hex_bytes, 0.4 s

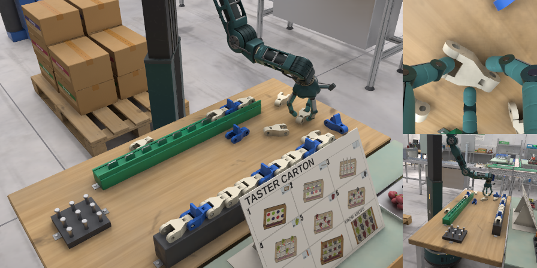R 363 890 1325, 3 100 4, -60 5 -80, 46, tips 0 -31 152, 28 16 152, -27 16 153. Base. Camera 921, -2 59 81, 100 4 0

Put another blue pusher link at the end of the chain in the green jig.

800800800800800800C4A80084F80A7BD7CF7FF85A7CC800800800800
